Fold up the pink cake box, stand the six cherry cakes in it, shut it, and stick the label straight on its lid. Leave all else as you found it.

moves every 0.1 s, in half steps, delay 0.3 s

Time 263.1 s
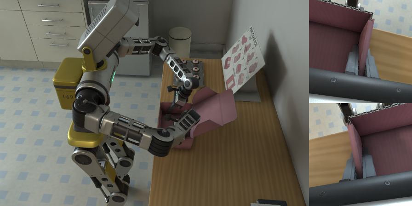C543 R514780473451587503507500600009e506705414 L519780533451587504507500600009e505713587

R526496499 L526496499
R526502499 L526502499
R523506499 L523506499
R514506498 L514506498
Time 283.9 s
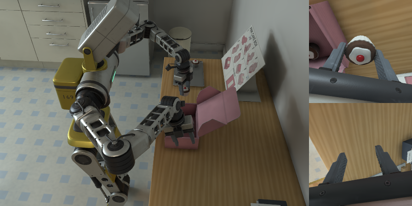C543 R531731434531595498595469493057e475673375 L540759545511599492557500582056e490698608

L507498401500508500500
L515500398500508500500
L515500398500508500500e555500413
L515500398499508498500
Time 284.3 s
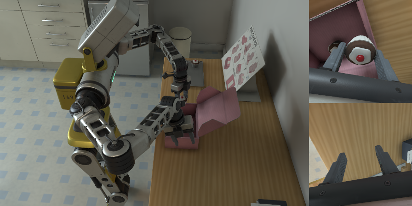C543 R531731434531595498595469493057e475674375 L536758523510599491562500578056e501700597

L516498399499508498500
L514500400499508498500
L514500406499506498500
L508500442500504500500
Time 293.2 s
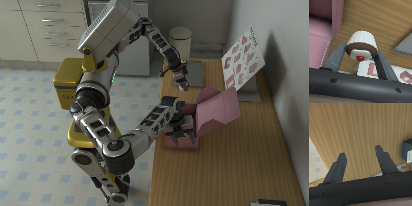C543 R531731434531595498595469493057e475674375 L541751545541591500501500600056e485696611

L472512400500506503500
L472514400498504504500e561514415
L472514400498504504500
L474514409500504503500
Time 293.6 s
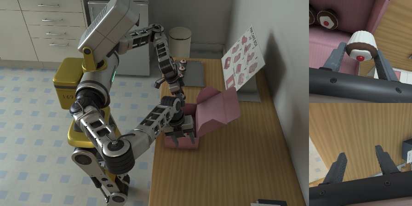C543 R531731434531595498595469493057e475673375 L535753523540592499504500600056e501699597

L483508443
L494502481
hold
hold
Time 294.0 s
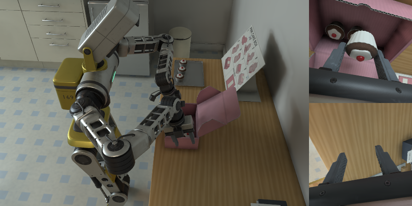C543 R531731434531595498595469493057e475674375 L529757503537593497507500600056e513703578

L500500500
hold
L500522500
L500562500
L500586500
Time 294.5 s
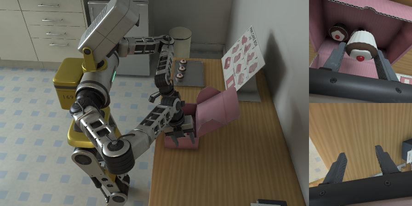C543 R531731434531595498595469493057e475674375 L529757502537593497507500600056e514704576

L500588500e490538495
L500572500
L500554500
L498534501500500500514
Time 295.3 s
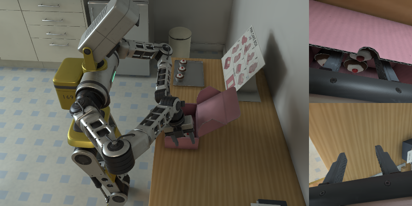C543 R531731434531595498595469493057e475674375 L529781502537593498507500600064e511716574

L500434500
L500410506e512450514
L500412516500498503500
L504436539500494506506
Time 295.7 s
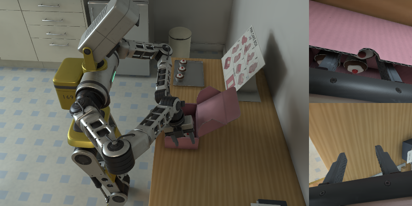C543 R531731434531595498595469493057e475674375 L529779502537593497507500600064e511715574

L506466569499492511500
L506488590497490515504
L507498597497488515500
L507502600497488515500
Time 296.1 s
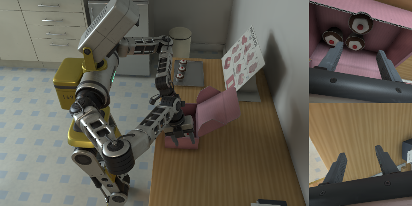C543 R531731434531595498595469493057e475673375 L529761506536593498505501600071e511705580

L507504600497488515500
L507502600497488515500e437478562
L507502600499488517500e439476555
L508502601499486517500
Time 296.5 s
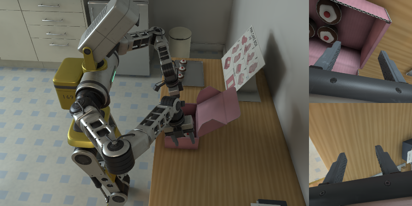C543 R531731434531595498595469493057e475674375 L531760527525597498497503600075e500702598

L508502601499486517500
L507502603497488515500
L507502603499488514500
L508502601500488516500
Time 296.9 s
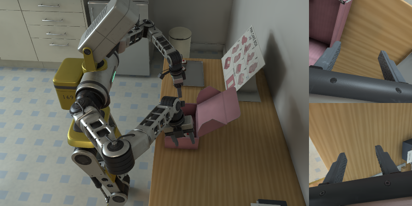C543 R531731434531595498595469493057e474674375 L533760549513599498487504599075e486698610

L508502601499488517500
L508502601497488515500
L505502601497486515500
L507500600499486517500
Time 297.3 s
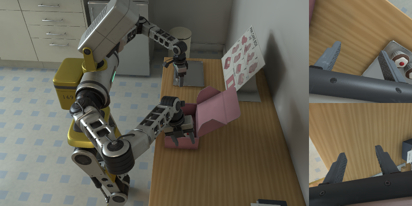C543 R531731434531595498595469493057e474674375 L534761572501600497477503597075e476696616

L508500601499488517500
L506500577499492511500e510494496
L503500534501496504500
L501500507
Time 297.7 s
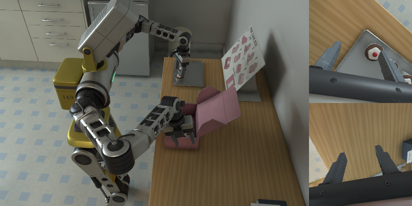C543 R531731434531595498595469493057e474674375 L536761594489599494467502594075e473695617

hold
hold
L502534499
L502568499
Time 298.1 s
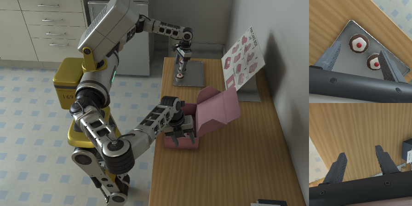C543 R531731434531595498595469493057e475673375 L537761604484598493463500593075e475695617

L502578499
L500568500
L500554500
L500542500500500500479
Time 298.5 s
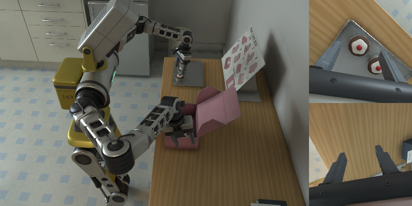C543 R531731434531595498595469493057e475673375 L537768604484598494463500593075e476697616

L500524500
L500510500
hold
hold
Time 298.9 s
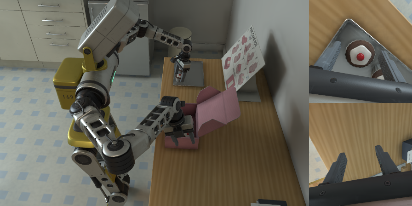C543 R531731434531595498595469493057e475673375 L537781604483598493463500593071e479701614

L502504499500500500497
L502496499
L500460494499502498500
L500424484499506498500
L494424460500516500500
L492448436500524500500
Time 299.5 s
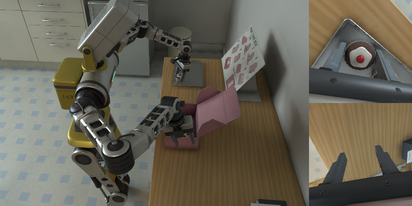C543 R531731434531595498595469493057e475673375 L537782604483598494463500593056e479701614

L490468418501532502500
L488478407501536502500e519494491
L487480403500538500500e526494488
L487482403498538501500e532502483
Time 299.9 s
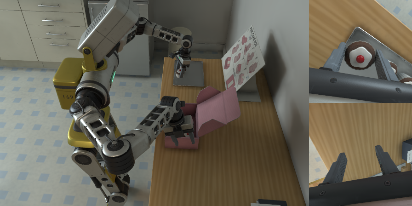C543 R531731434531595498595469493057e475673375 L536768596484599495474500597056e476697616

L489482401498538501500e539506477
L489482401498538501500e545504472
L489482401500538500500e551498467
L487482403500538500500e554502459
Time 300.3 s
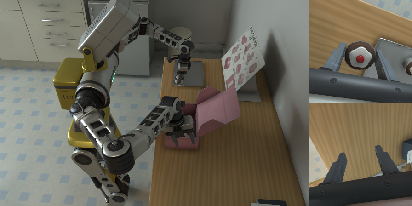C543 R531731434531595498595469493057e475673375 L533763575483599501502500600056e482697613

L489486404498536501500e553506454
L490492406498536501500e555506447
L489496404500536500500e557508438
L489498401500536500500e556508430
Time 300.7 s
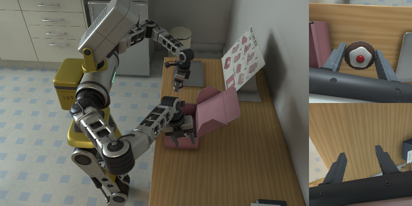C543 R531731434531595498595469493057e475674375 L530759553484599506531500595056e493697605

L489500401500538500500e554504425
L490500408500536500500
L493500443498522501500
L497500481
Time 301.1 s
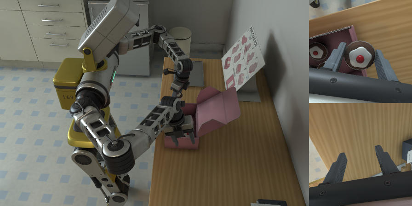C543 R531731434531595498595469493057e475674375 L528758532485598510556500583056e506699592

L500500500499500498500
hold
hold
L500542500
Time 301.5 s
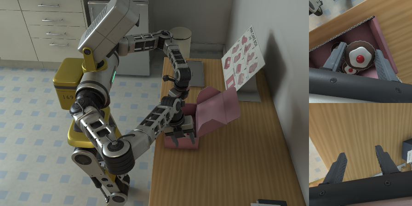C543 R531731434531595498595469493057e475673375 L526758519487598512570500572056e512700581

L501582502
L501592502
L500580500
L499562498
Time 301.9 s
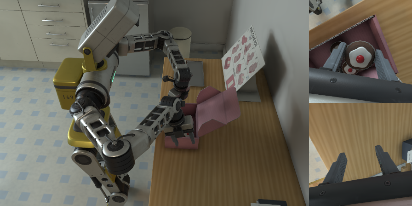C543 R531731434531595498595469493057e475673375 L526761519488599512570500572056e512701581

L500544500500500500509
L500524500
hold
hold
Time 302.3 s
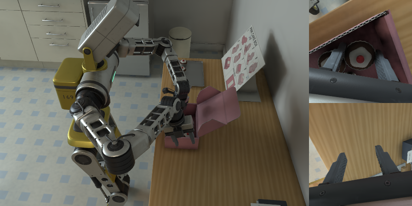C543 R531731434531595498595469493057e475674375 L526779519487598512570500572056e511710579

L500492500
L500454500e505472506
L501416502
L502408511500496500500
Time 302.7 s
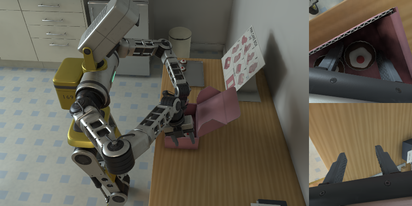C543 R531731434531595498595469493057e475674375 L526782519487598512570500572065e510711579

L502422524500490500505
L506450550500480500500
L510480573501470502504
L512496587500466503500
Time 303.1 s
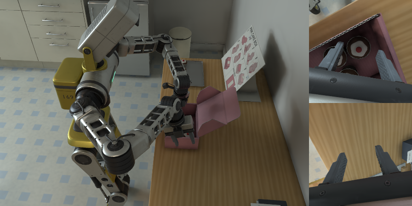C543 R531731434531595498595469493057e475673375 L526768520488599512569500573065e511704581

L513500592500464500500
L513500592500464500500
L512500590500464500500e449484554
L512500590500464500500
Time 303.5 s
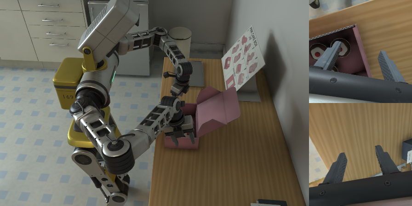C543 R531731434531595498595469493057e475673375 L528761535485598509553500585074e504701593

L513500592500464500500
L513500592500464500500
L513500592501464502500
L515502590501464502500
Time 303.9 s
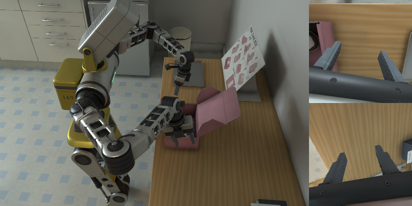C543 R531731434531595498595469493057e474674375 L532761557483599503524501597074e490698608

L515502590502464499500
L513500592502464499500
L513500592500464500500
L513500589500464500500e484490509
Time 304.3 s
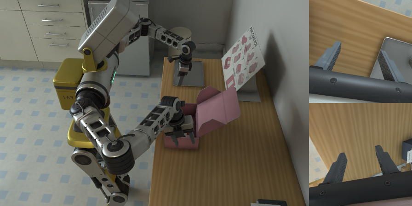C543 R531731434531595498595469493057e474674375 L534761575482598499499501600074e483697612

L515500590502464499500
L513500592502464499500
L513502592500464500500
L515500590501464502500
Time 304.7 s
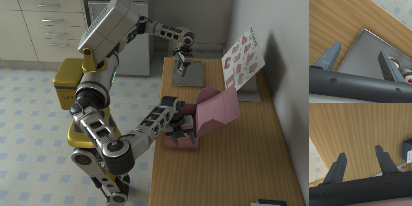C543 R531731434531595498595469493057e474674375 L537761595483598494472501596074e478696615

L514500583503468500500
L508500552502480499500
L504500517
hold
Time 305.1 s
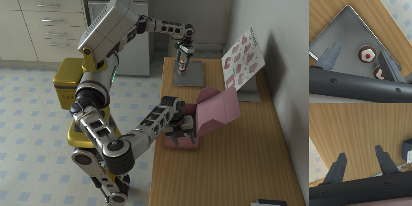C543 R531731434531595498595469493057e475674375 L541761615485598490446500584074e478696615

hold
L500534500
L501568502
L501578502
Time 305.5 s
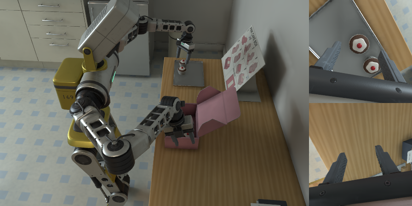C543 R531731434531595498595469493057e475674375 L542761622486598489439500579074e479696614

L501568502
L501554502
L500542500500500500479e515510490
L502526499
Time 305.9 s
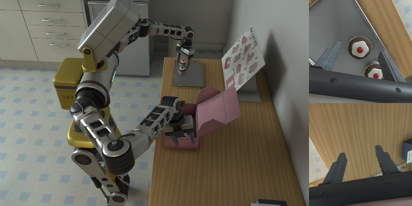C543 R531731434531595498595469493057e475674375 L542774622486598489439500579074e482702612

hold
L500504500
hold
hold
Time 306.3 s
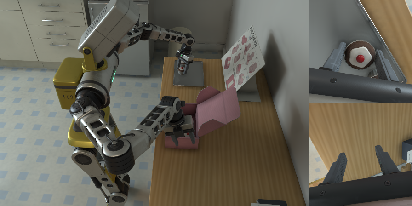C543 R531731434531595498595469493057e475673375 L542782623486598489439500579056e484703611

L499498498
L499462496
L498426486
L493428461
L491452434
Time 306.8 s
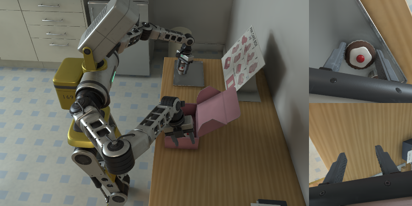C543 R531731434531595498595469493057e475673375 L542781622486598489439500579056e484703611

L489472414
L489482401
L486486395
L486488395
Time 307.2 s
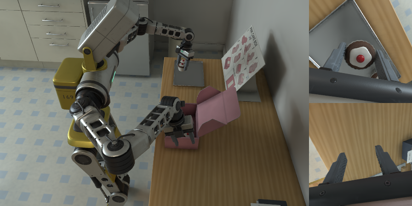C543 R531731434531595498595469493057e475673375 L541768612486599490439500579056e478698615

L486488395500502500500
L486488395e519496491
L486488395
L488488394
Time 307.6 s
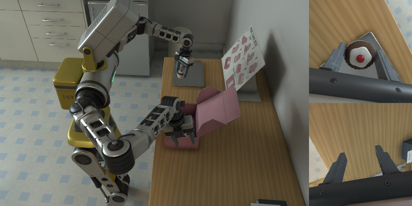C543 R531731434531595498595469493057e475673375 L538764589486599490439500579056e477697615

L486488395
L488488397
L488488397
L486488395497502500500e550502462
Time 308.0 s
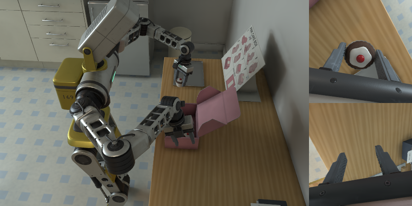C543 R531731434531595498595469493057e475674375 L534762566486599490440499580056e482697613

L486488395e551498458
L486488395
L486492395
L486496395
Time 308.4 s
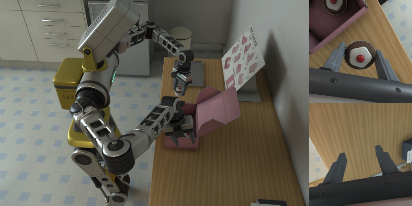C543 R531731434531595498595469493057e475673375 L531759543486599490440500580056e492699606

L486498395
L486500395
L486500395500502500500
L486500395e540502412
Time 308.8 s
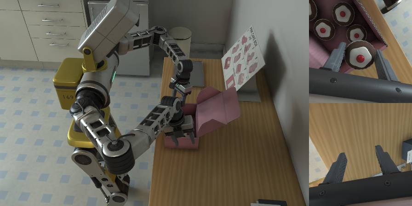C543 R531731434531595498595469493057e475674375 L528758520486599490441500580056e505700593

L489500396e533500410
L489498404e525504415
L492500441e512504447
L497500481e504498483
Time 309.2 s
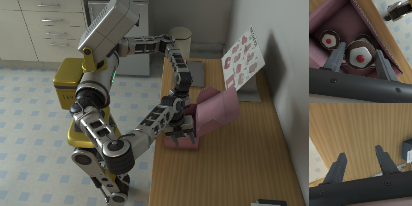C543 R531731434531595498595469493057e475674375 L525758496486599490441500581056e515702574

L500500500
hold
L500506500
L500540500
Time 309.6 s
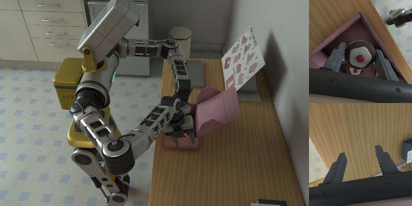C543 R531731434531595498595469493057e475674375 L524758486486599490441500581056e518702562

L501578502
L500590500
L500582500
L500564500
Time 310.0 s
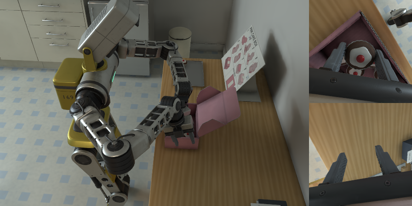C543 R531731434531595498595469493057e475674375 L524764486486599490441500581056e518704562

L500544500500500500509
L500522500
hold
hold
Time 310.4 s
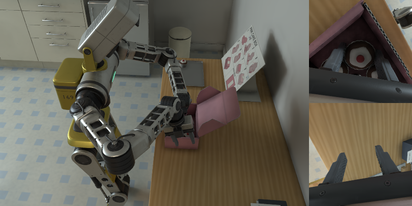C543 R531731434531595498595469493057e475674375 L524781486486598490441500581056e515714560

L500492500
L500454500e508472506
L500416503e512452511
L500408513
